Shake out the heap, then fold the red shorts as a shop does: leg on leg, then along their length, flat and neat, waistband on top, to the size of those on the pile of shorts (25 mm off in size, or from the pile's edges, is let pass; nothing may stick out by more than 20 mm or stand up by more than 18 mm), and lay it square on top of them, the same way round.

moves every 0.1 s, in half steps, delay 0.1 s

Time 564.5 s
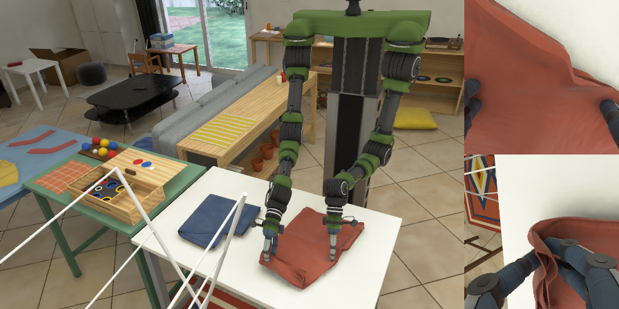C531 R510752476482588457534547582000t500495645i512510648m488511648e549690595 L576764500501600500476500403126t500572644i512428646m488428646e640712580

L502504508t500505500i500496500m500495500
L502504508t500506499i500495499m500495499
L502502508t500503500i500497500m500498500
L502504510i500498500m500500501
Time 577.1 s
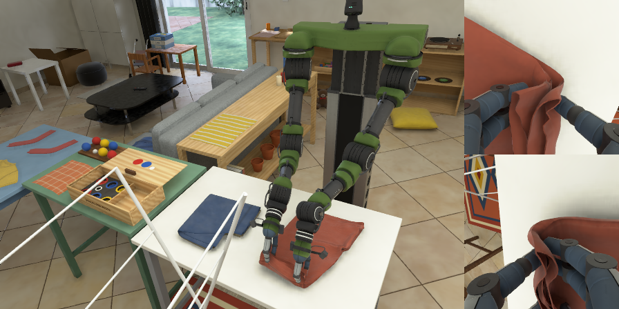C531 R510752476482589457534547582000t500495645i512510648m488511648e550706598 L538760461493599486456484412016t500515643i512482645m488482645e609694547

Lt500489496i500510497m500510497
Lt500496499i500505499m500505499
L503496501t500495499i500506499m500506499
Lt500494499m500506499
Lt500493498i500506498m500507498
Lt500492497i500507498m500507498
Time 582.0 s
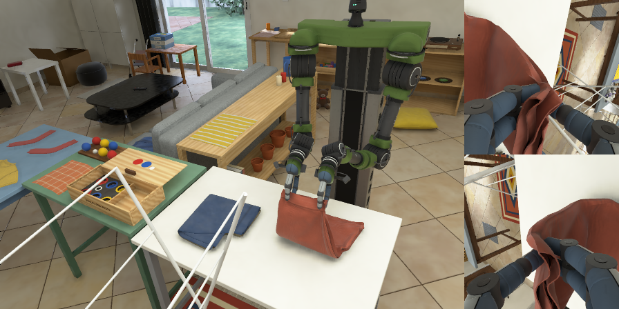C531 R537713519472575440532566568000t500495645i512510648m488511648e570724639 L564714503470571436469430436000t500508643i512491645m488491645e647726597

B488500500
hold
hold
hold
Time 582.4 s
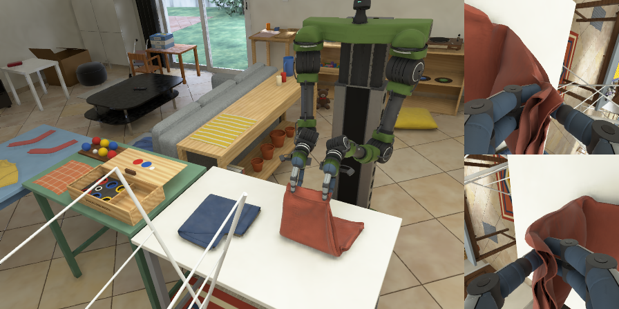C531 R540714524472576441532566568000t500495645i512510648m488511648e574723645 L567714508470571437469430436000t500508643i512491645m488491645e650725602

hold
hold
hold
hold
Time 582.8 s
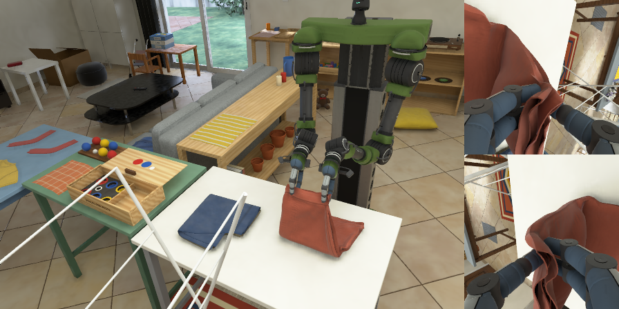C531 R540713525472575441532566568000t500495645i512510648m488511648e574724645 L567714509470571437469430436000t500508643i512491645m488491645e650726603

hold
hold
hold
hold
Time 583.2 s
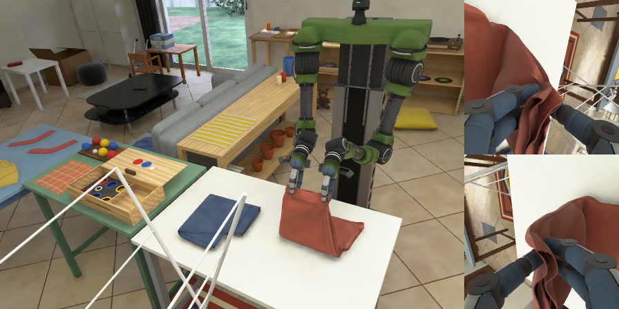C531 R540714524472576441532566568000t500495645i512510648m488511648e574724645 L567714508470571437469430436000t500508643i512491645m488491645e650726603

hold
hold
hold
hold
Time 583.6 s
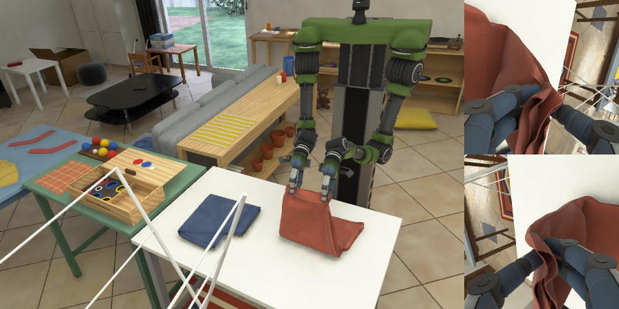C531 R540714524472575441532566568000t500495645i512510648m488511648e574724645 L567714509470571437469430436000t500508643i512491645m488491645e650726603

hold
R509504514498500501500 L509504514498500501500
R514510525 L514510525496500502500
R521516535496500502500 L521516535
R523520540495500503500 L524518542495500503500
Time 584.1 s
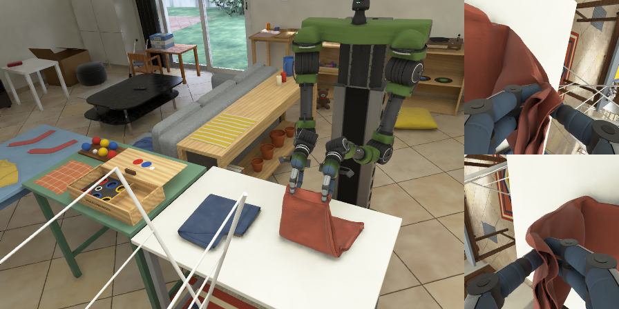C531 R541715526472575440532566568000t500495645i512510648m488511648e575725648 L568715510470571436469429436000t500508643i512491645m488491645e653727605

R527524545495500503500 L526522545495502503500
R527528549495500503500 L527526549493502503500
R530530550495500503500 L530530550493502503500
R531532552495500503500 L531532552493500503500
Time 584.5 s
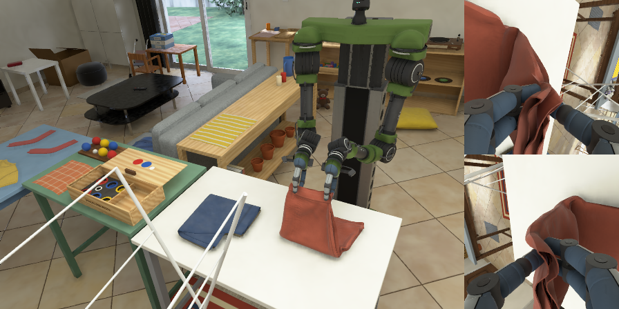C531 R545718532471573439531568566000t500495645i512510648m488511648e577727655 L572718516469569434470427438000t500508643i512491645m488491645e658728610

R532534554493500503500 L532534554493500503500
R533536555493500503500 L533536555493502503500
R533540555493500503500 L533538555493502503500
R535542556493500503500 L533540557493502503500
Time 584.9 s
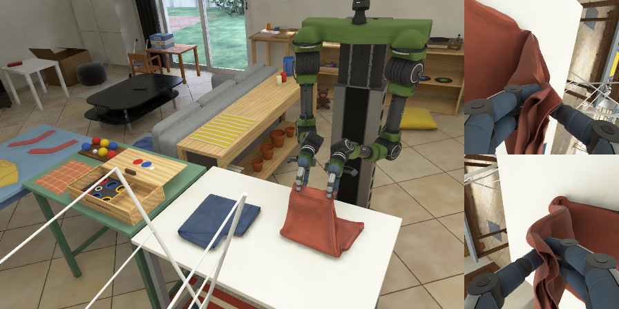C531 R550724541470570436530571564000t500495645i512510648m488511647e579730669 L577724525467565432471424442000t500508643i512491645m488491645e670730618

R533542555493500503500 L533542555493502503500
R533542555493500503500 L534542555493502503500
R532544554493500503500 L532544554493502503500
R531544552493500503500 L531544552494502505500
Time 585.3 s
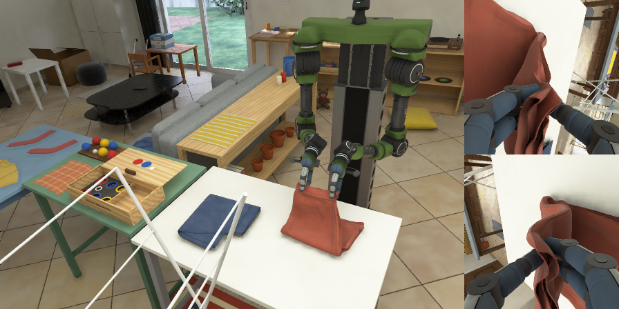C531 R554730548468568434529574561000t500495645i512510648m488511647e580730678 L581730532465562430472422444000t500508643i512491645m488491645e678730623

R530546550493500503500 L530546550493500503500
R529544548493500503500 L529544548493500503500
R528544546 L528544546
R527544545495500503500 L527542545495502503500
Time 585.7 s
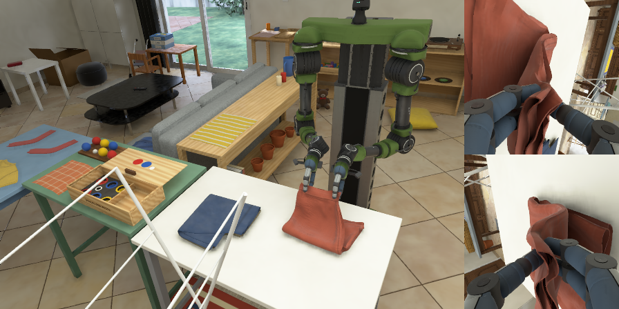C531 R559738556467564431528577558000t500495645i512510648m488511647e580730691 L587738540464559428473419448000t500508643i512491645m488491645e689729628

R526542541495500503500 L526542541495502503500
R523540540495500503500 L524540537495502503500
R521536535495500503500 L521536535495502503500
R519534531495500503500 L519534531495500503500
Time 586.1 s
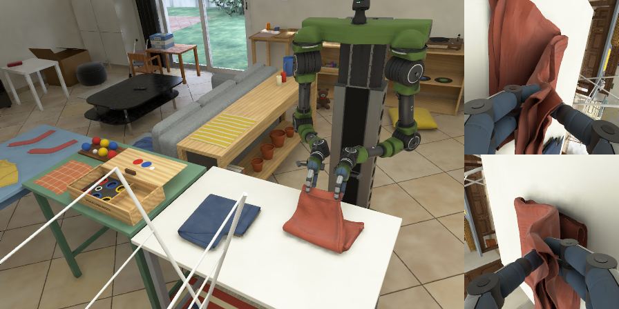C531 R563743562466562429527578556000t500495645i512510648m488510647e578729697 L590744546462556427474417450000t500508643i512491645m488491645e695727630

R514524520 L513522523
hold
R503504505
hold
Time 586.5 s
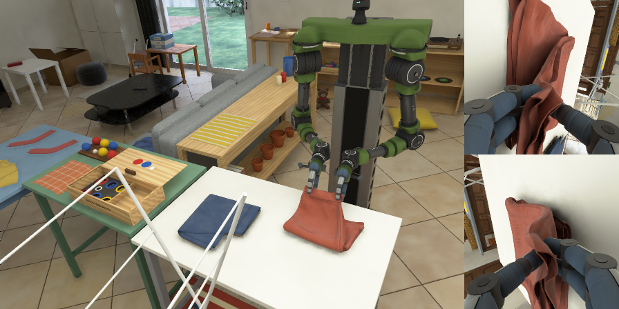C531 R565748565466560428526580554000t500495645i512510648m488510647e577728701 L592748549462554425475416452000t500508643i512491645m488491645e698726630

L501500502
R501498502
hold
R501504506500498500500 L501504506502500499500
R500508513502498499500 L499508512
R500516518504496498500 L500516518504498498500
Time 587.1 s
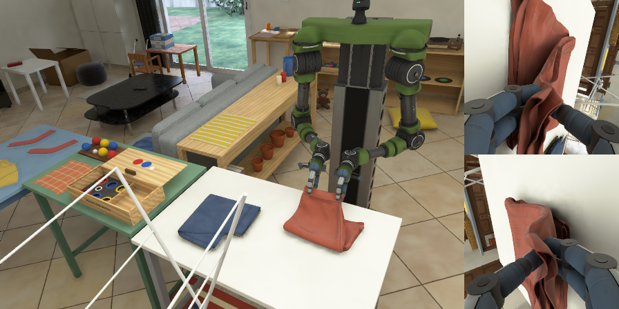C531 R565748566466560428526580555000t500495645i512510648m488510647e577728701 L592748550462555425475416451000t500508643i512491645m488491645e699726630

R499518521 L499520521504498498500
R499522522505496497500 L499522522506496499500
R499524522505496497500 L499524522506496499500
R499526522505496497500 L499526522505496497500
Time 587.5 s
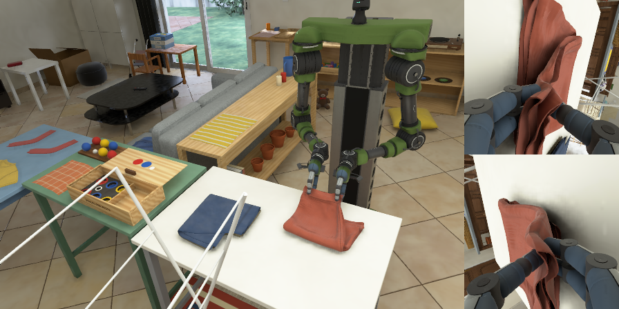C531 R565751569468562429526578557000t500495645i512510648m488510647e577727705 L592752553463557426475418449000t500508643i512491645m488491645e699727628

R499528521505496497500 L499528522505498497500
R500528520505498497500 L500528520505498497500
R500526518505500497500 L500526520505500497500
R500524515505500497500 L500524515505500497500
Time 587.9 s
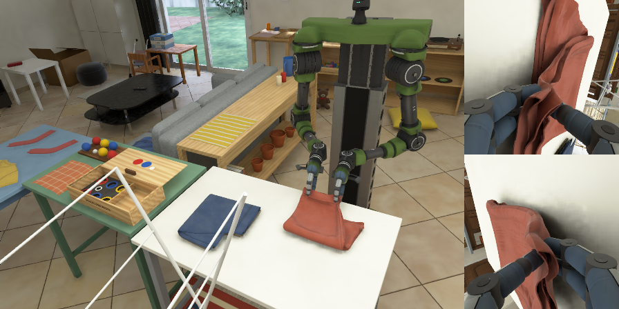C531 R565756572470565430526576560000t500495645i512510648m488511647e577726707 L592756556465559427475419446000t500508643i512491645m488491645e699727627

R501522511 L501522513505500497500
R500516509 L502516508
R500508504502500499500 L501508506
hold
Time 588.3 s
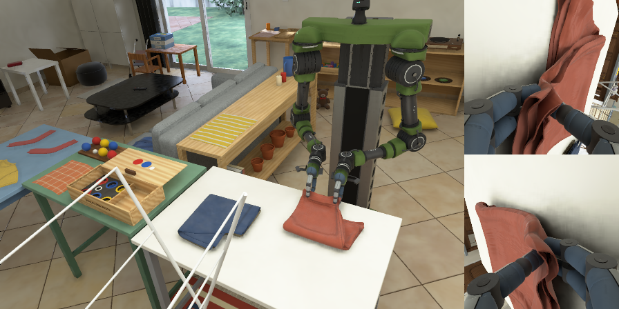C531 R565759573471567431526575561000t500495645i512510648m488511647e577726708 L592759557466561429474421445000t500508643i512491645m488491645e699727627

R501500502
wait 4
L500500500
hold
hold
hold
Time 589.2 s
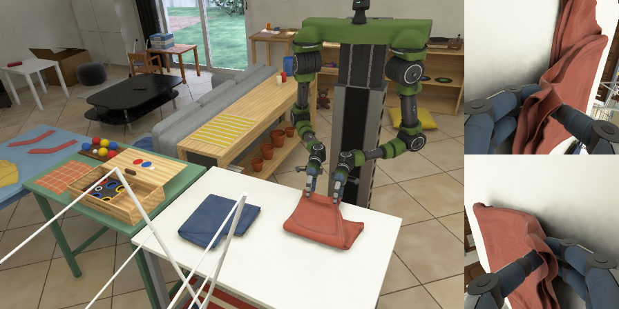C531 R565759574471567432527574562000t500495645i512510648m488511647e577726708 L592760558466562429474421444000t500508643i512491645m488491645e699727627

hold
R500496500t500527483i500476487m500477488 L500498500t500491496i500507497m500508497
R499494498t500515491i500485492m500485493 L499496498t500498499i500501499m500501499
R497492495t500492499i500503498m500503498 L498492496t500510502i500491502m500491501
R498490492t500494500i500500499m500499499 L498490496t500510503i500492502m500492502
R498488490t500485501i500509500m500509500 L497490495t500518502i500485501m500485501
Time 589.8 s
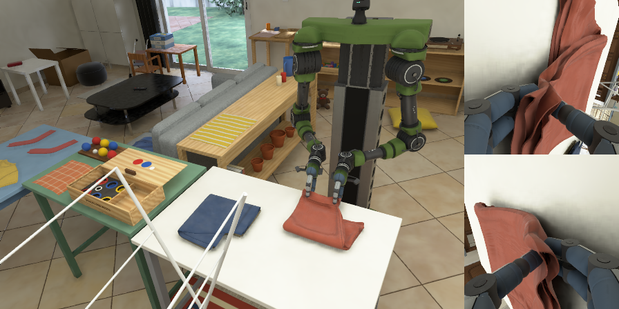C531 R565759573471567432527574562004t500490644i512511647m488512646e577726707 L592759557466562429474421444013t500515644i512485646m488485646e698727627

R498486490t500490501i500506500m500505500 L497490495t500507501i500494501m500494501
R496486491t500485500i500513499m500513499 L497490495t500509500i500491500m500491500
R497488493t500489500i500511500m500511500 L498490496m500495500
R497490495t500493500 L498492496t500504500i500496500
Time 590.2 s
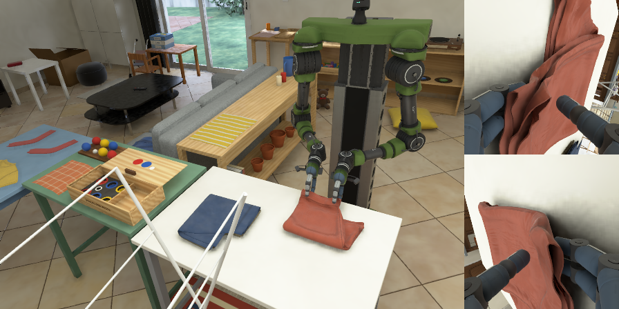C531 R564757571471567432527574562031t500474645i512523646m488523646e578726706 L591758556466562429474421444035t500527645i512475647m488474647e698727627

R498494496
L499496498
Rt500499500i500502500m500501500 Lt500501500i500499500m500499500
R503498507 L505498506
R509498514t500499500i500501500 L509498515i500499500
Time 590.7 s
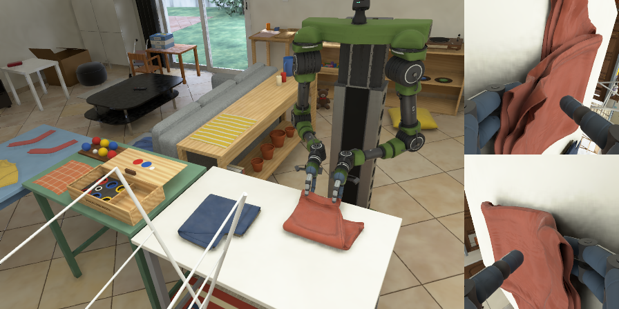C531 R564756571471567432527574562039t500472645i512527647m488527647e578727706 L591757556466562429474421444039t500528645i512473647m488472647e698727627

R514498525 L516498525
R520498533 L520498533
R526498541 L525498539
R528496546 L527496545
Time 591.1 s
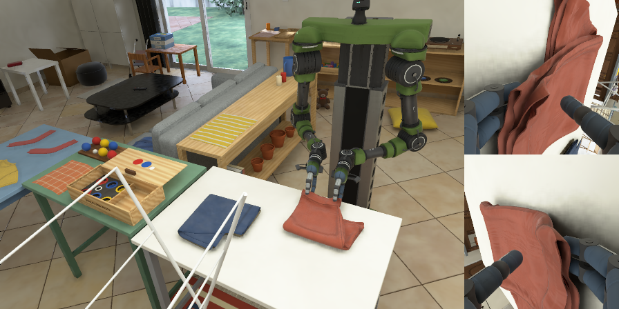C531 R566756574471567432527574562040t500471645i512528647m488528647e576725709 L593757559466562429474421444040t500529645i512472647m488472647e701726626

R531494547 L531494547
R530488550 L532490549
R528480546 L530480546
R527468543 L527470543
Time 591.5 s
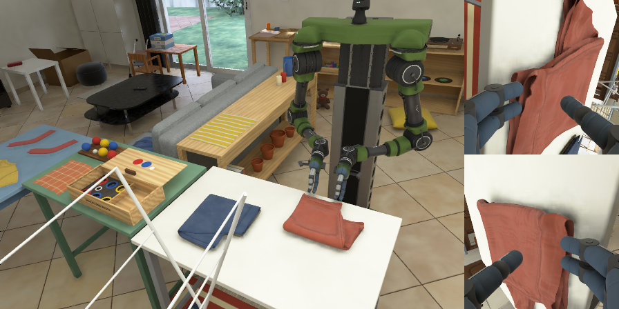C531 R570755581471567432527574561040t500471645i512528647m488528647e571723715 L598756566466562429474421444040t500529645i512472647m488472647e707724623

R524452537 L522452538
R520438533 L520438533
R515426524 L516426525
R511422519 L513422518
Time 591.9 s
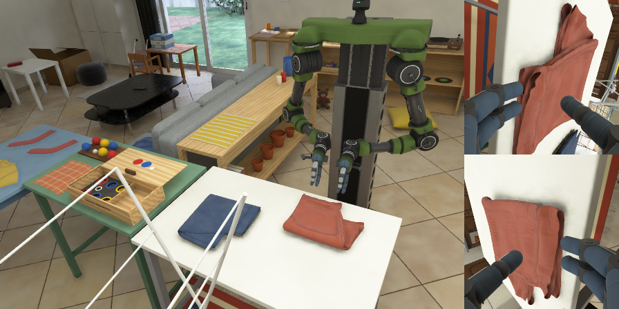C531 R574748587471567432527574561040t500471645i512528647m488528647e567721718 L602749572466562429474421444040t500529645i512472647m488472647e712722620

R508430512 L508430512
R506446508 L503444507
R502466504 L502466504
R501482502 L501482502
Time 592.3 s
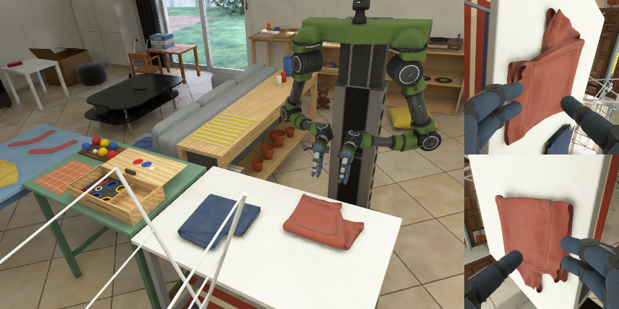C531 R575737589471567432527574562040t500471645i512528647m488528647e565721718 L603738574466562429474421444040t500529645i512472647m488472647e712722618

hold
hold
hold
hold
hold
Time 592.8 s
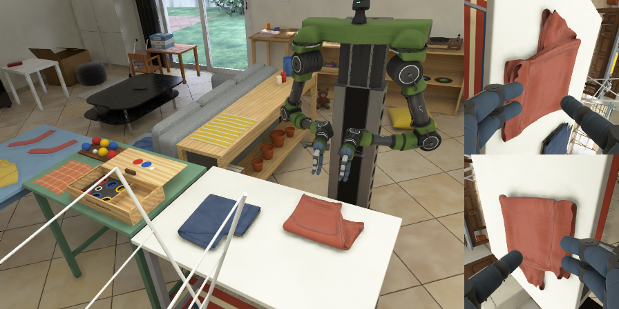C531 R575736589471567432527574562040t500471645i512528647m488528647e565721718 L603737574466562429474421444040t500529645i512472647m488472647e712722618

hold
R502500499
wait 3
R486498504502502499500 L491496485505496497500t500503500i500497500m500497500
R472494506504504498500 L483494468512492497500t500504500i500496500m500496500
R457492511507508497500 L474492453517488494500t500506500i500494500m500495500
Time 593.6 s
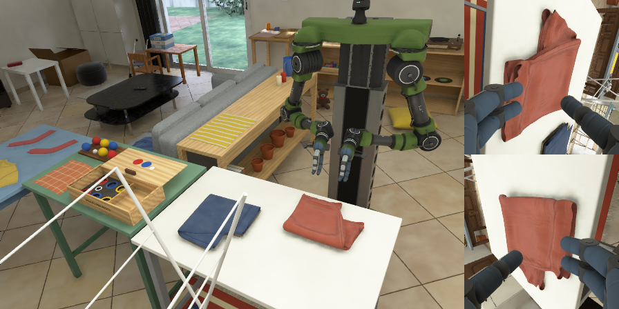C531 R575736589471567432527574562040t500471645i512528647m488528647e566721718 L602737573467563430474422443043t500530645i512471647m488471647e710723620

R447492514508510494500 L469492444521488493500t500503500i500496500
R441490516508510494500 L467490438523486492500t500505500i500494500m500495500
R437490516508510494500 L465490435524484491500i500496500
R432488516511512495500 L463492435524484491500t500506500i500494500m500494500
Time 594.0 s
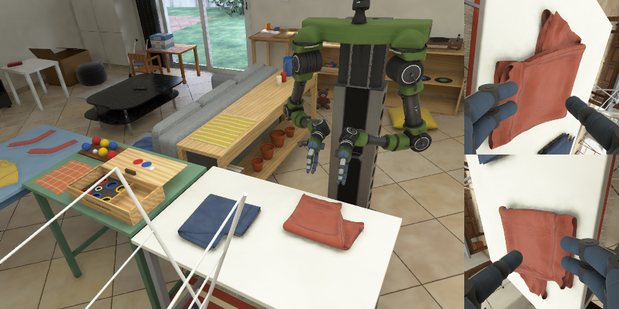C531 R567735591470571437532570563040t500471645i512528647m488528647e572720721 L598736565474571435475430433053t500536645i512465647m488466647e698727625

R429488518511512495500 L462492438526482490500t500504500i500497500m500496500
R429486518513512494500 L465494444525480493500t500506500i500494500m500493500
R427486519513514494500 L465494448526478494500t500504500i500496500m500496500
R427486519513514494500 L467496453524474500500t500506500i500493500m500493500
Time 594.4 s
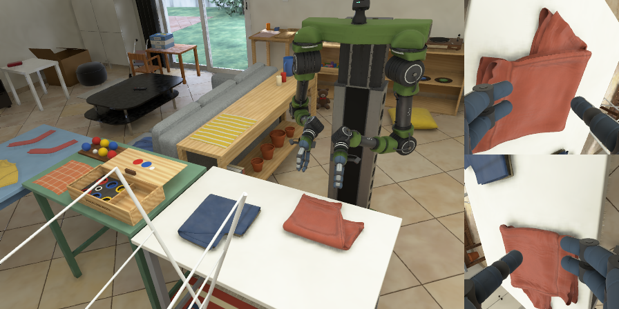C531 R556733594468576443538565565040t500471645i512528647m488528647e581721721 L592736555484581443479441422065t500542646i512460647m488459647e681730623

R427486519511514495500 L469498457523470502500t500504500i500496500m500496500
R429488518510512493500 L469500462521468503500t500506500i500493500m500494500
R431488517510512493500 L470502463521466503500t500504500i500496500
R434488515511512495500 L471504465522466505500t500507500i500493500m500494500
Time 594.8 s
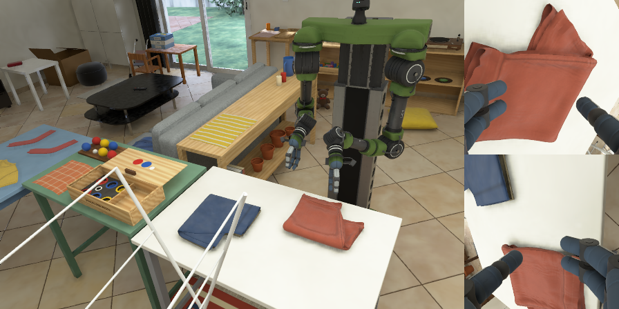C531 R546732597467580449544560566040t500471645i512528647m488528647e587722718 L588736550491587451490450414075t500547646i512455647m488454647e669730619

R439488515509510496500 L470508468522466505500t500504500i500496500
R445490515509510496500 L470510470522466505500t500506500i500494500m500494500
R451490514507508497500 L471510471522464505500
R468494511505506497500 L473512475522464505500t500506500i500494500m500494500
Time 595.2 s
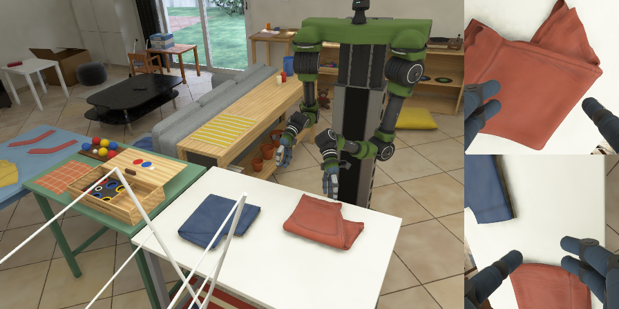C531 R535730599467584456551555567040t500471645i512528647m488528647e593725709 L582737544498592462510462408089t500554646i512447647m488447647e653728612

R481494507 L475514474522464505500
L474516477521466503500t500506500i500494500m500494500
L476518476521466503500
L476520478521468503500t500506500i500494500m500494500
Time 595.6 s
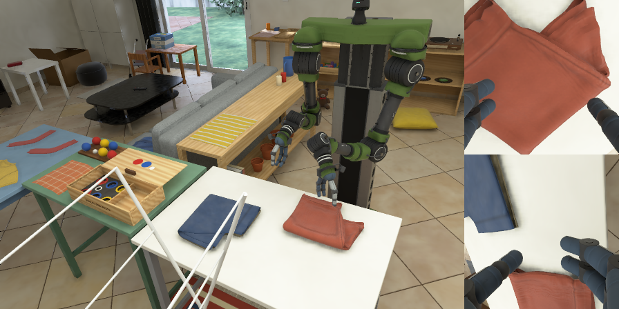C531 R531730600467585458552553567040t500471645i512528647m488528647e593725707 L578740540502596473528474408102t500560646i512441647m488441647e643724605

L477522480522468505500t500505500i500495500
L477524480520470504500t500506500i500494500m500494500
L478524482520470504500i500495500m500495500
L479524483520472504500t500503500
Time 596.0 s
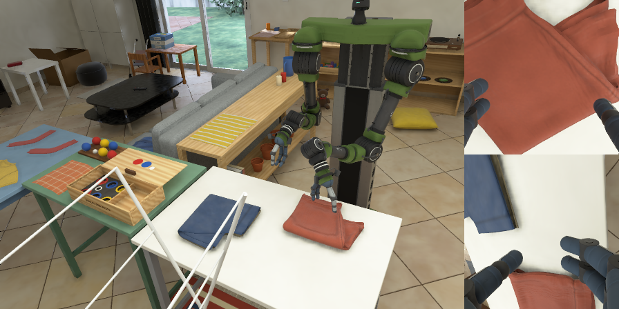C531 R531730600467585458552553567040t500471645i512528647m488528647e593725707 L574744537503599485544485411116t500567646i512434647m488435647e635719600

L481526482518472505500
L482530484516474506500
L483538483513474505500
L485548487511476506500
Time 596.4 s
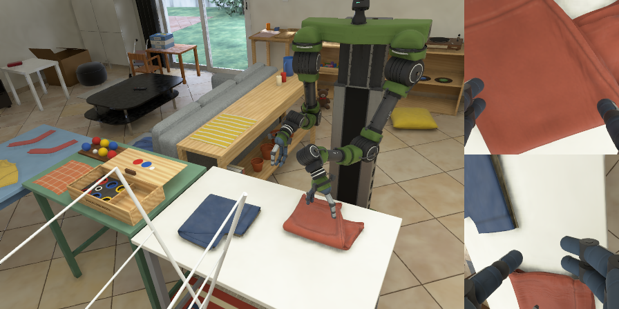C531 R531730600467585458552553567040t500471645i512528647m488528647e593725707 L571748535503600494556493417120t500569646i512432647m488432647e631716596

L488554488510478507500
L492544493
hold
L499510498501496502500
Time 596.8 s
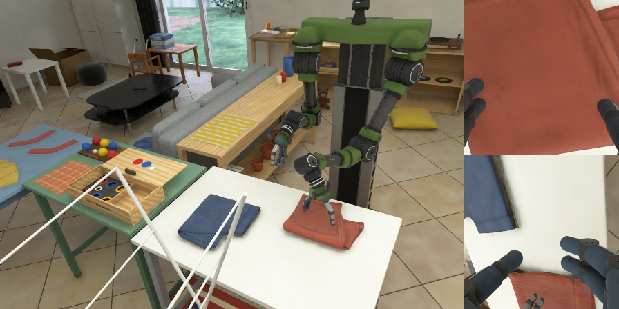C531 R531730600467585458552553567040t500471645i512528647m488528647e593725707 L569755533501600500565499424120t500569646i512432647m488432647e629714592

hold
hold
hold
L503508501
L504516503
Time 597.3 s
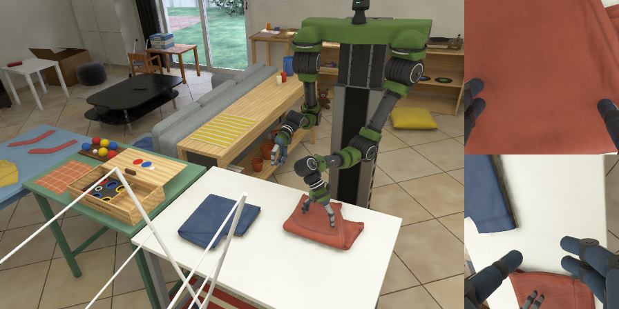C531 R531730600467585458552553567040t500471645i512528647m488528647e593725707 L568757533500600500566500425120t500569646i512432647m488432647e629714592

L504522503
L503520501
L501514502
hold
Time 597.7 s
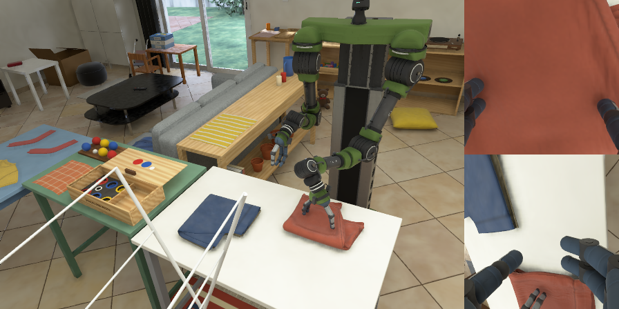C531 R531730600467585458552553567040t500471645i512528647m488528647e593725707 L569760533500600500566500425120t500569646i512432647m488432647e629714592

hold
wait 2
L503500501
L502504499
L502508499
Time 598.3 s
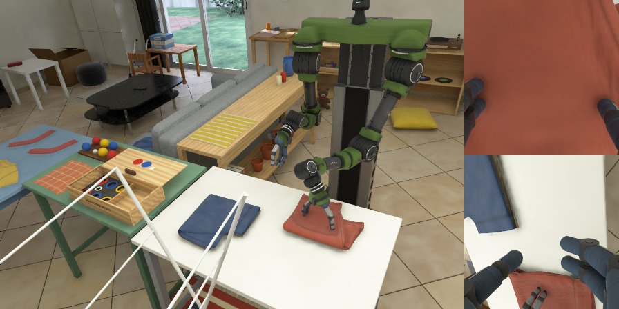C531 R531730600467585458552553567040t500471645i512528647m488528647e593725707 L569761533500600500566500425120t500569646i512432647m488432647e629714592

L502510499
L501510502
L501510502
L501510502m500500499
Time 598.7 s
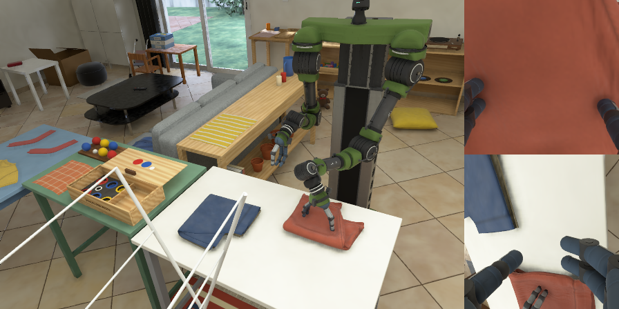C531 R531730600467585458552553567040t500471645i512528647m488528647e593725707 L569762533500600500566500425120t500569646i512432647m488432647e629714592

L503508501
L501506497500502500500i500500499
L498506492500508500500
L495506485500514500500
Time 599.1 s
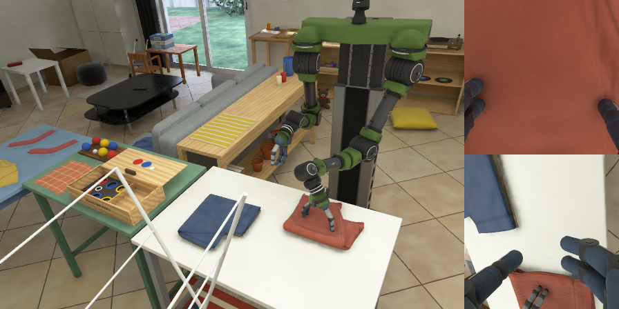C531 R531730600467585458552553566040t500471645i512528647m488528647e593725707 L568763533500600500566500425121t500570646i512431646m488432646e629714592

L493504481498520501500i500501500
L492504477498522501500i500502501
L491506476500526500500t500499500
L487506473500528500500m500501501
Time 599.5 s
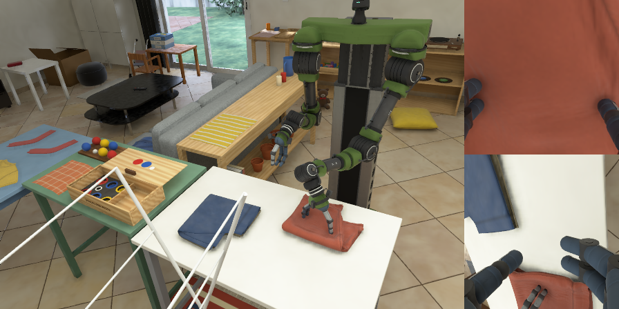C531 R531730600467585458552553566040t500471645i512528647m488528647e593725707 L567763530500600500560500420122t500569646i512430646m488431646e629714592

L485506474500530500500i500503501
L485506472500530500500m500502501
L483506473498530501500i500504502
L483506473498530501500i500505502m500503501
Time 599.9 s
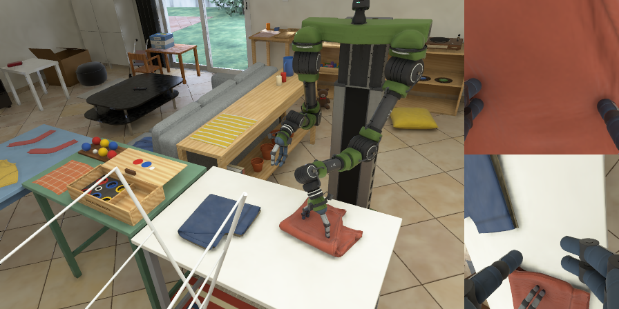C531 R531730600467585458552553566040t500471645i512528647m488528647e593725707 L565763526500600500546500411122t500569645i512430646m488430646e628712589

L482508475500528500500
L483508477500528500500
L484508479500526500500i500506502m500503501
L483506482498526501500m500504501
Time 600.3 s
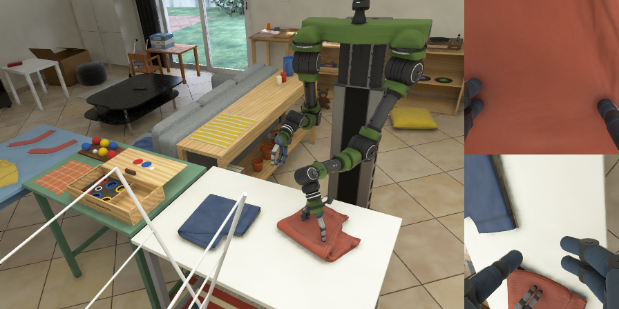C531 R531730600467585458552553566040t500471645i512528647m488528647e593725707 L562763522500600500532500405122t500569645i512430646m488431646e626711588

L483506483498524501500
L488508488498518501500
Li500506501
L498508496500506500500m500503501
